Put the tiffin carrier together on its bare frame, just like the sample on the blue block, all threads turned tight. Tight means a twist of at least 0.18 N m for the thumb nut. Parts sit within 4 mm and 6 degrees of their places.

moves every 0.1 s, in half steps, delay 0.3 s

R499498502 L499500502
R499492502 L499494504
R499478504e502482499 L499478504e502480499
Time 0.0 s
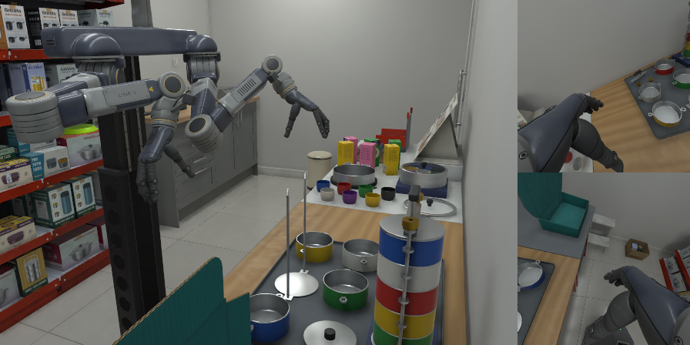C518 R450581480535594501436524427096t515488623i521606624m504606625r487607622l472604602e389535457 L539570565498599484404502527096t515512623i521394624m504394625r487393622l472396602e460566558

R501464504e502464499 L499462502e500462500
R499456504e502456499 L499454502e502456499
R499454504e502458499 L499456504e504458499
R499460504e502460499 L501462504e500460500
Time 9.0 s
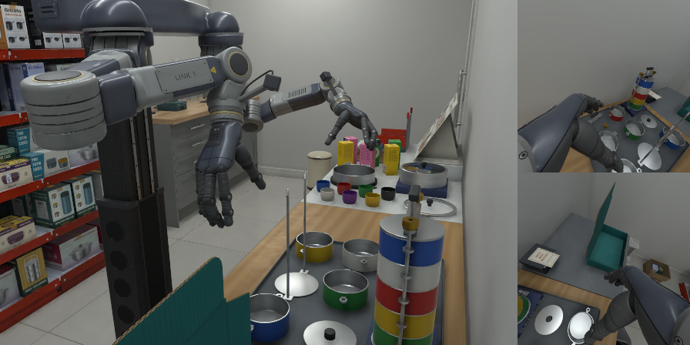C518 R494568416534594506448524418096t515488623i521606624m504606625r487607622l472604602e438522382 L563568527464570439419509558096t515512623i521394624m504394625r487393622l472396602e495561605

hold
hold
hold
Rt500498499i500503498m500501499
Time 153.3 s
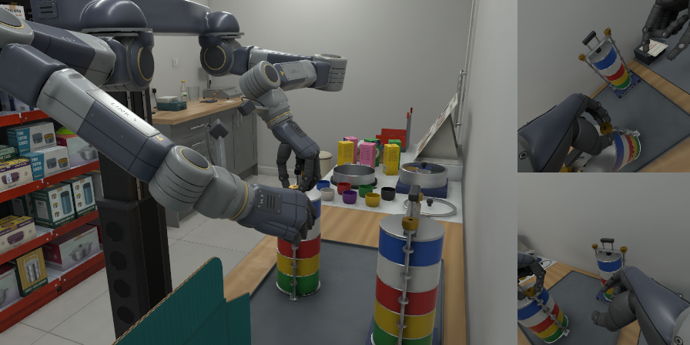C518 R514576408521570568597491479025t515519625i515574625m506543574r490540566l479539559e414501385 L520576458490599507418488556018t516470624i524438625m506437625r490460561l479460555e549521534

L499500502500588500500i499505499l500499498
L499500502499586502500t498492498m500503499r499499498
L501500502499584502500t498493498i499504498m500502499l500499499
L501500502500584500500t498494499i499503499r499498499e497522490
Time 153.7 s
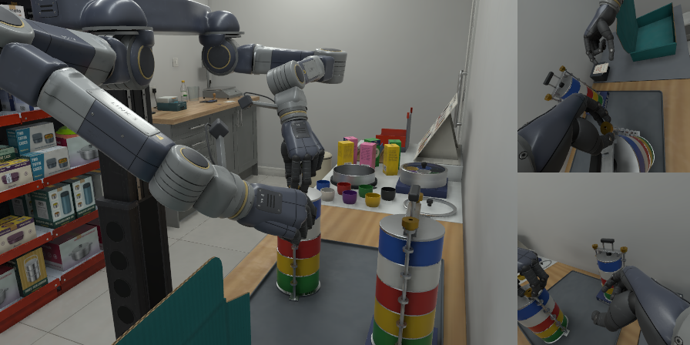C518 R514576409521570568597491479025t515519625i515574625m506543574r490540566l479539559e414501385 L520576459498599512480488597018t517471624i524438626m506437625r491460558l479460553e552517548

L499500502500588500500m500501500
L499500504501596502500t498494498i499504499r500499501l500500501e493520452
L497500505502604501500m500502499
L497500505502606499500t498495498
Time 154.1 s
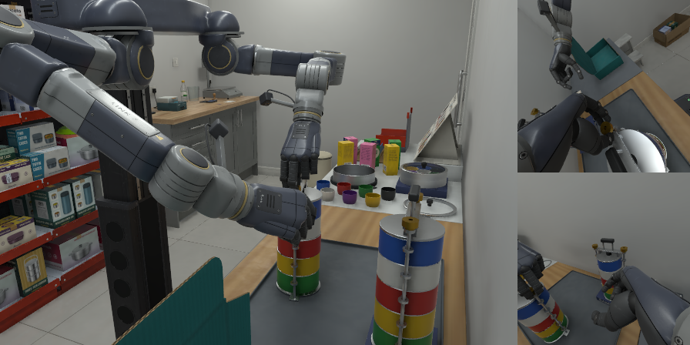C518 R514576409521570568597491479025t515519625i515574625m506543574r490540566l479539559e414501385 L520576458506599511543488589019t516471624i524437625m506437625r490459556l478459551e552520550

L497500505501608502500e481496416
L497500505502608501500t499493498i499506498m500503499e477482415
L499500504502598499500t499494499i499504499m500502500e475478422
L499498504502558499500t500498500i500501500m500501500
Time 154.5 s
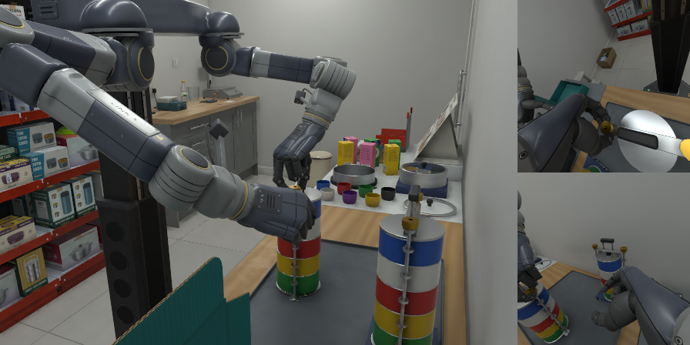C518 R514576408521570568597491479025t515519625i515574625m506543574r490540566l479539559e414501385 L520576458512599504593487534019t516470624i524437626m506437625r490458557l478459552e550523538

Lt500501500i500499500m500499500
Lt500503500i500498500m500498500
Lt500504500i500497500m500496500
Lt500504500i500497500m500496500
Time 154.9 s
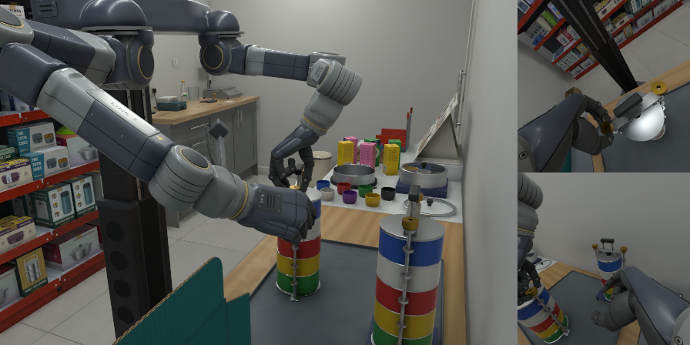C518 R514576408521570568597491479025t515519625i515574625m506543574r490540566l479539559e414501385 L520576458511599496595488470019t516470624i524437626m506437625r490458557l478459552e546520524

L497500503t500502500i500497500
Li500497500r500500501l500500501
Li499498500r500502503l500500502
Lt500501500m500499500r500502504l501502505
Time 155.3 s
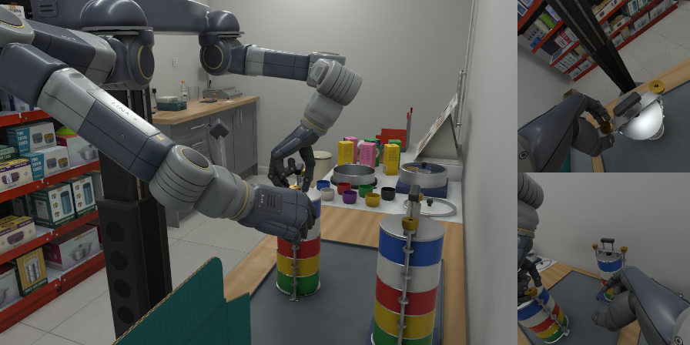C518 R514576409521570568597491480025t515519625i515574625m506543574r490540566l479539559e415501385 L521576458512599497594488469026t516474624i525433626m506433625r490458557l478459552e546520523

Lr500502504
Lr500502503l500500503
Lr500500502l500500502
L499498502500492500500r500500502l500500502
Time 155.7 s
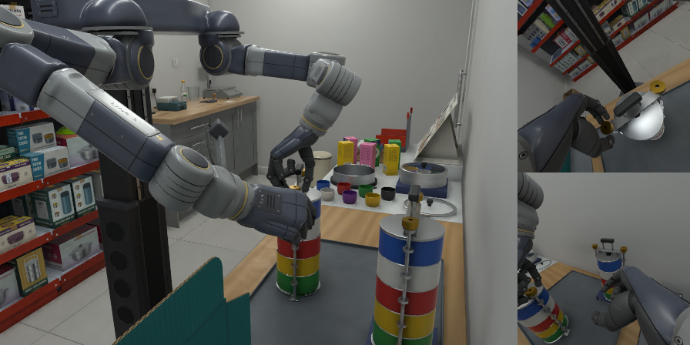C518 R514576408521570568597491479025t515519625i515574625m506543574r490540566l479539559e414501385 L520576458512599497594488469029t516475624i524431626m506431625r490459560l478459554e546520523

L500494500498456501500r500500502e513502532
L502488499499422502500r500500502
L501484504499408502500e523500568
L499484502498404501500r500499501l501501501e520494573
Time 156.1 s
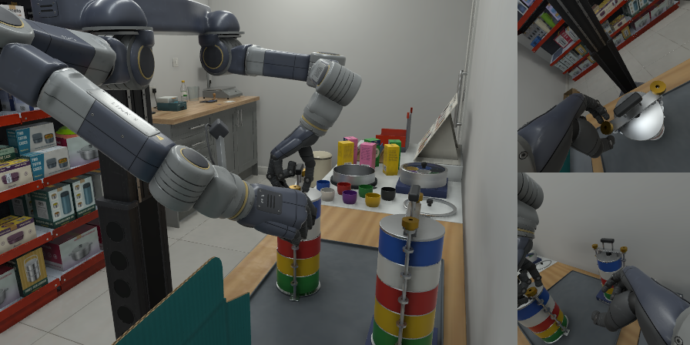C518 R514576408521570568597491480025t515519625i515574625m506543574r490540566l479539559e414501385 L520576458512599497595488471030t516476624i524431626m506431625r490460564l478460558e546520524

L498488499500404500500e515488564
L497494497500406500500e511484555
L499498496500408500500
L499498498498410501500e506464538
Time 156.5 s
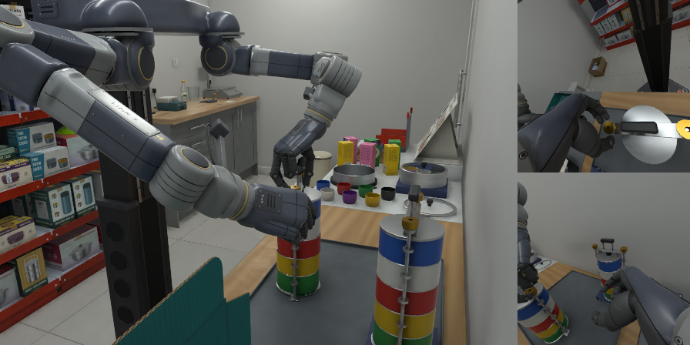C518 R514576409521570568597491479025t515519625i515574625m506543574r490540566l479539559e414501385 L521574458511599504593489536030t516476624i524431626m506431625r490460565l478461559e550519538

L499498502498414501500
L499498504500418500500
L499500504501420502500
L499498502500420500500
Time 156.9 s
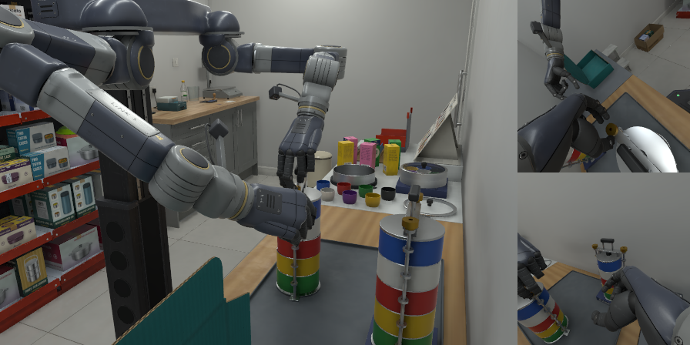C518 R514576408521570569597491479025t515519625i515574625m506543574r490540566l479539559e414501385 L521573457506599510547488588030t515476624i524431626m506431625r490460566l479461560e552514548

L499498502500418500500
L500500506500412500500
L500504508500406500500e491504442
L502508506500404500500e485508429
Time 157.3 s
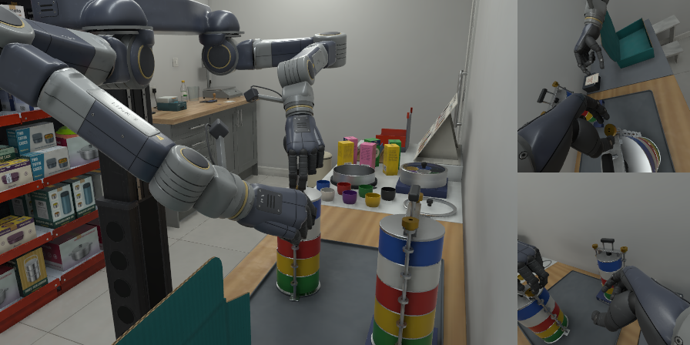C518 R514576409521570568597491480025t515519625i515574625m506543574r490540566l479539559e414501385 L520573457499599512487488598030t515476624i524431626m506431625r490460566l479461560e552506547

L501512504500404500500e482516426
L499512504500404500500e478522425
L497510505500416500500t499496500i500506500m500505500e476520434
L497506505502452499500
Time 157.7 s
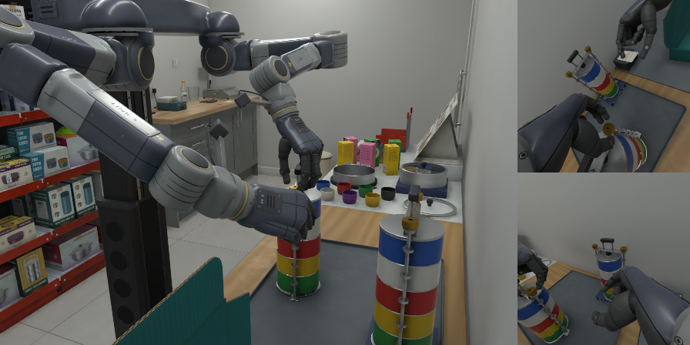C518 R514576408521570568597491480025t515519625i515574625m506543574r490540566l479539559e414501385 L520574458492599508427488567030t515476624i524431626m506431625r490460566l479461560e550507536

Lt500496500i500506500
L499498504500498500500t500496500m500504500
Li500503499m500502499l500500499
Lt501492498i499505498m500504498r500500498l500500498
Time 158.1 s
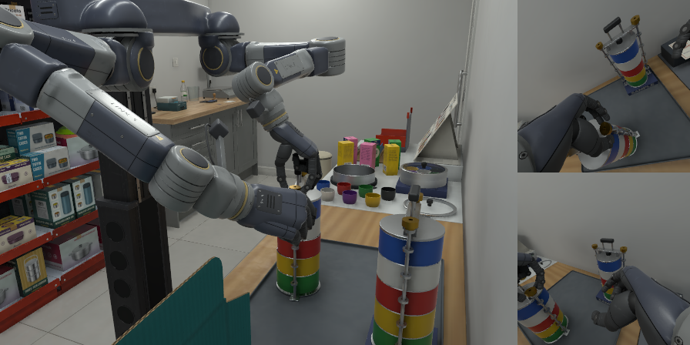C518 R514576408521570568597491479025t515519625i515574625m506543574r490540566l479539559e414501385 L520576458489599502402489517024t515473624i524435626m506434625r490460566l479461560e546511523

Lt501489497i499506498m500505498r500500497l501500497
Lt501490497m500504498
L499498502500514500500i499506499m500505499r500500497l501499497
L499498502500554500500r500500497
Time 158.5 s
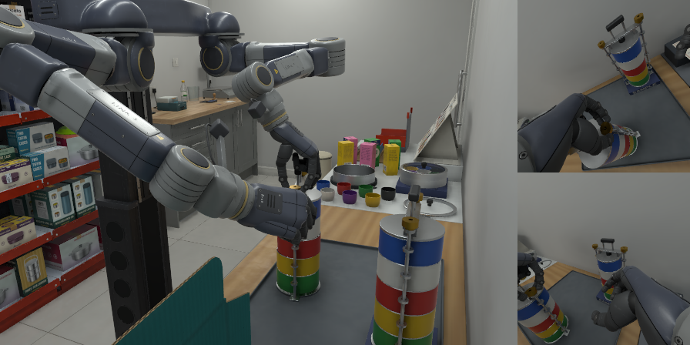C518 R514576409521570568597491480025t515519625i515574625m506543574r490540566l479539559e414501385 L520576458489599502402489516020t515471624i524437625m506436625r490460565l479461559e546511523

L499498502498592501500l500500498e522482566
L499500502498604501500t500492498r500500497l500500498
L499500502500604500500l500500498e520486580
L499498502500598500500t499491498m500503499r500499497l500499498e512482567
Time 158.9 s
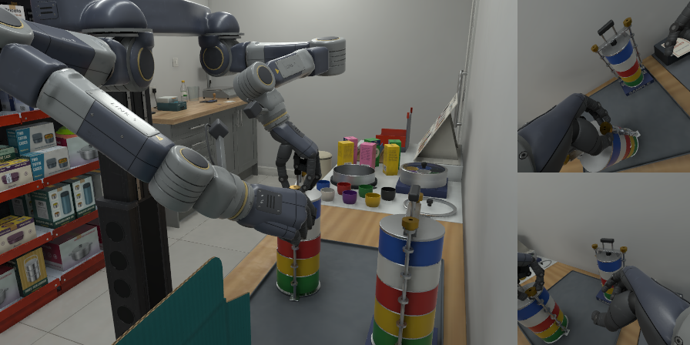C518 R514576408521570568597491479025t515519625i515574625m506543574r490540566l479539559e414501385 L520576458489599505407488534018t516470624i524438626m506436625r490460562l479460556e548510527

L499500502498592501500l500499498e507480556
L499500502498584501500t498492498i499504499r500499498
L499498504500578500500t498493498m500502499
L501500504501576502500r500499499l500499499
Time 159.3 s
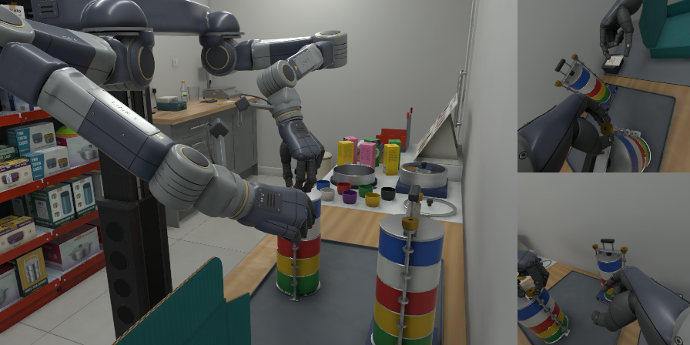C518 R514576409521570568597491479025t515519625i515574625m506543574r490540566l479539559e414501385 L520576458496599511458488590018t516471624i524438626m506437625r490460559l479460553e552506543

L501500502501576502500t498494498r499498500
L499500502500578500500i500503499l500499500
L499500502500584500500i500504499e494576479
L499500504501594502500t498492498
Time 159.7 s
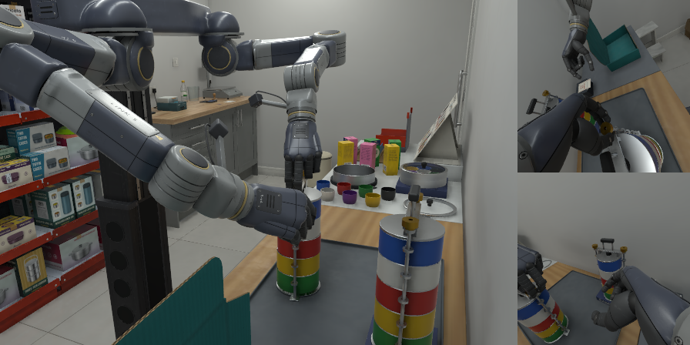C518 R514576408521570568597491479025t515519625i515574625m506543574r490540566l479539559e414501385 L520576458503599511518488598019t516471624i524438626m506437625r490459557l479459552e552507549

L497500505501604502500t498491498i499505498m500503499r500500499
L497500505502608499500l500500499
L497500503502608499500m500504499e479500416
L497500503502608499500t499492498e476480413
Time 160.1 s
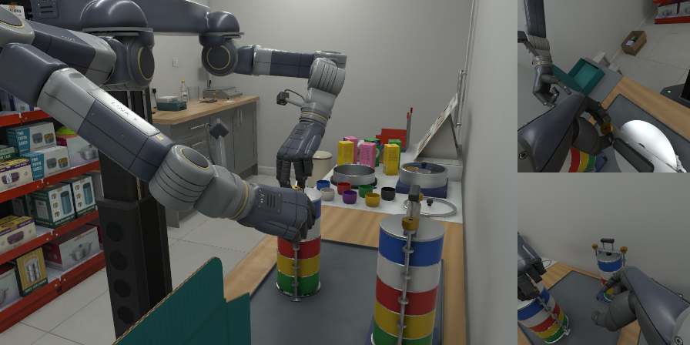C518 R514576408521570568597491479025t515519625i515574625m506543574r490540566l479539559e414501385 L521576458509599507574489567019t515471624i524438626m506437625r490457557l478458552e551520545

L497498503501590502500t499495499i499503499m500502499e478474427
L497498503501548502500t500499500i500501500m500500499
L497498505502514499500t500501500i500499500m500498500l500500501
Lt500502500i500497500m500497500
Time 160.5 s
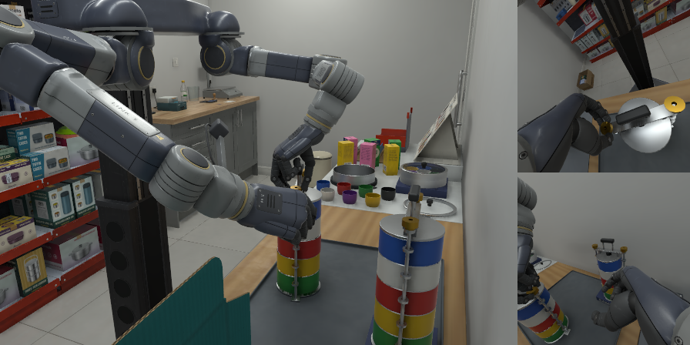C518 R514576408521570568597491480025t515519625i515574625m506543574r490540566l479539559e414501385 L521577458512599498599488491018t515470624i524438625m506437625r490458556l478458551e548521528

Lt500503500i500496500m500496501
Lt500503500m500496500
hold
L499500502i500497500r500500503l501502503
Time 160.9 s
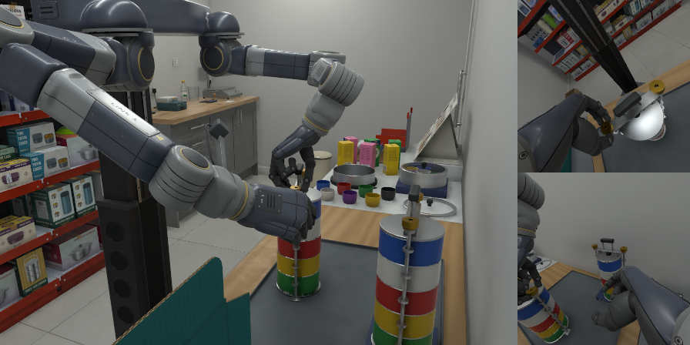C518 R514576408521570568597491479025t515519625i515574625m506543574r490540566l479539559e414501385 L521576458510599496595489471022t515472624i524436625m506435625r490458556l478458551e546519524

Lr500501503l500501503
Li499498500r500502507l501502505
Ll501500503
Lr500500504l501500503
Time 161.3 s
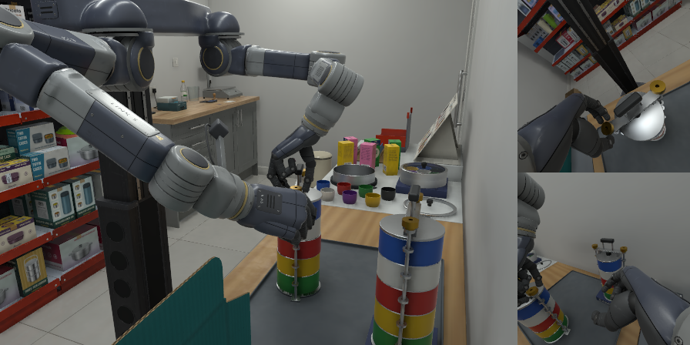C518 R514576408521570568597491479025t515519625i515574625m506543574r490540566l479539559e414501385 L520576458510599497595489471028t515475624i525433626m506431625r490458557l478459552e546519523

Lr500500502l500500502
Lr500500502
hold
L499498502500486500500l501500501
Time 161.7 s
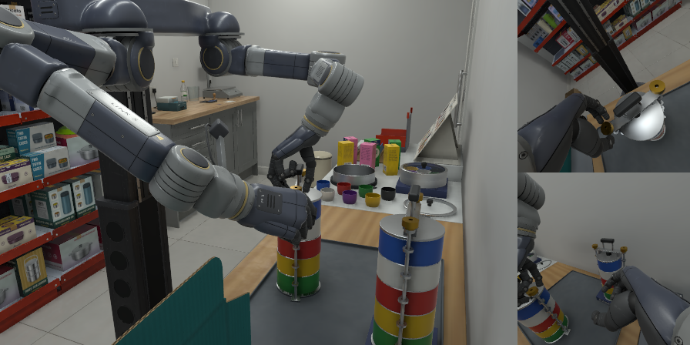C518 R514576408521570568597491480025t515519625i515574625m506543574r490540566l479539559e414501385 L521576458510599497595489471029t515475624i524431626m506431625r490459564l478460557e546519523

L500494500499448498500r500500501
L502488499499416498500e522498558
L502484501498406501500l500501501e523492570
L501484502498406501500e518490568
L498488499500404500500e514486558
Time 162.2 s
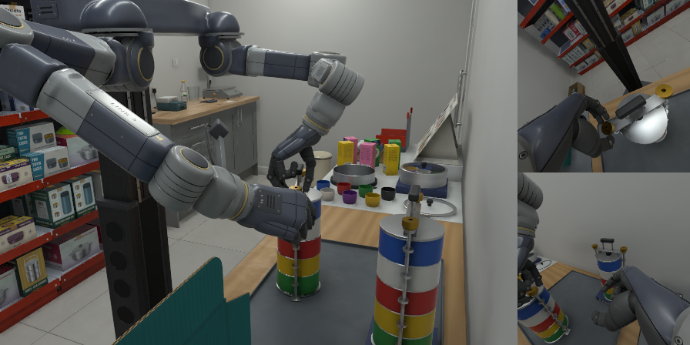C518 R514576408521570568597491479025t515519625i515574625m506543574r490540566l479539559e414501385 L521576457511599499599488488029t515475624i524431626m506431625r490459566l479460559e547520527

L497496497500404500500e510480551
L498498499500408500500
L498498501500410500500e506456529
L499500502498414501500
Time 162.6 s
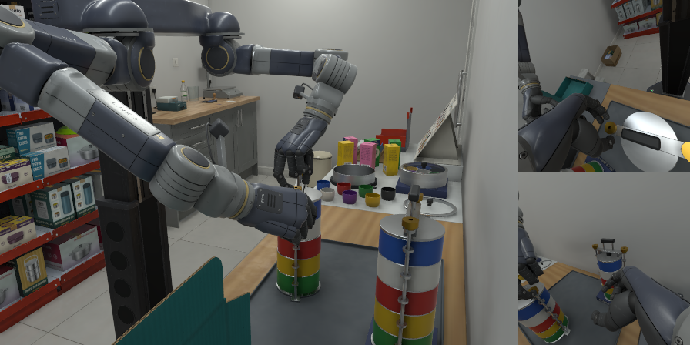C518 R514576409521570568597491480025t515519625i515574625m506543574r490540566l479539559e414501385 L521573457510599507581488557029t515475624i524431626m506431625r490459566l478461560e551517542

L499498502498420501500
L499498502501420502500e499474490
L499498502501420502500
L501500504500416500500
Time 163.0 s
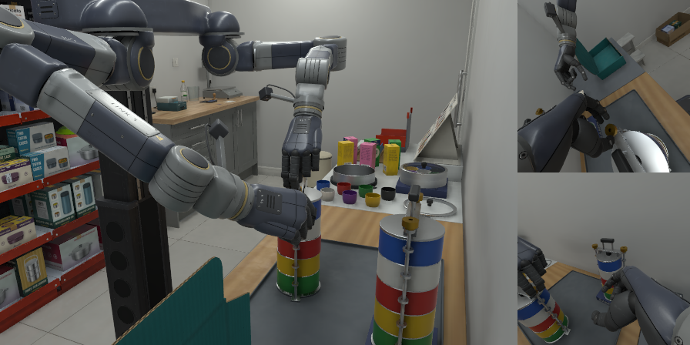C518 R514576408521570568597491480025t515519625i515574625m506543574r490540566l479539559e414501385 L521573457504599511527488596029t515475624i524431626m506431625r490459566l478461560e552508549

L502502508500410500500e492490455
L502504508500406500500e488494441
L500508506500404500500e482508426
L499512504500404500500e479516423
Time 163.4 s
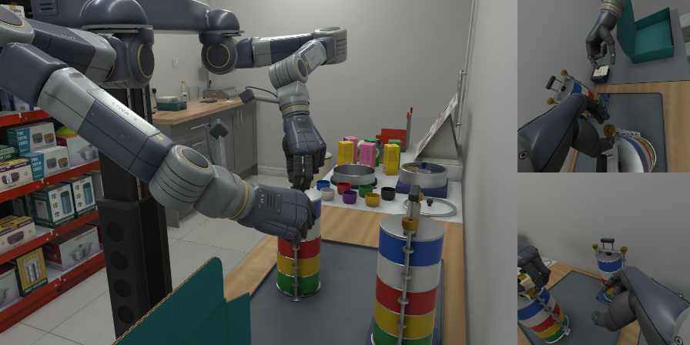C518 R514576409521570568597491480025t515519625i515574625m506543574r490540566l479539559e415501385 L521573457496599512466488593029t515475624i524431626m506431625r490459566l478461560e552504544

L499514504500404500500e476520426
L499508504502422499500t500496500i500505500m500504500
L499502504502460499500
Lt500496500i500506500m500504500
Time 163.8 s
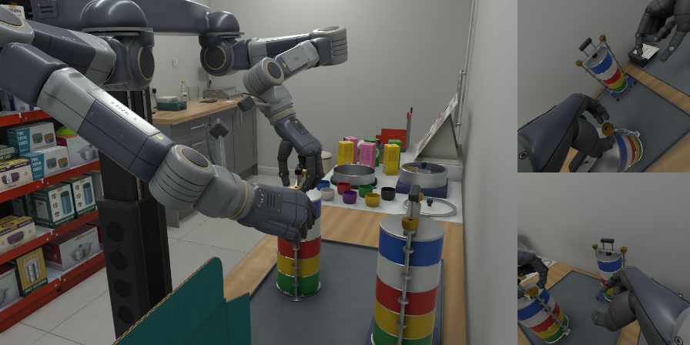C518 R514576408521570568597491479025t515519625i515574625m506543574r490540566l479539559e414501385 L521575457489599505413488548029t515475624i524431626m506431625r490459566l478461560e549505530

Li500501500m500501500
Lt500493498i500503499m500503499r500500499l501499499
Lt501486496i499507498m500506498r500500497l501500497
Lt501482494i499509497m499508497
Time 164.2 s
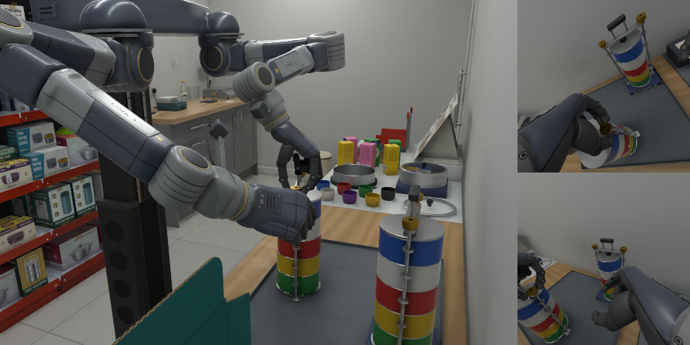C518 R514576408521570568597491479025t515519625i515574625m506543574r490540566l479539559e414501385 L521576457488599502402488513022t515472624i524436626m506434625r490459566l478461560e546507522

Lt501484495r500500497l501500497
L499498502500520500500i499509497r500500497l501499497
L499498502498562501500t502485496e515488541
L501498502498594501500t502486496i498507498r500500497l500500498
